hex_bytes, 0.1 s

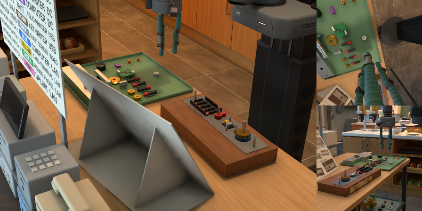R 32 608 1490, -1 100 0, 56 1 83, 44. Camera 1567, 0 49 87, 100 -1 0

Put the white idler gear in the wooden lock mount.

8C58738B580A7F87BFA72
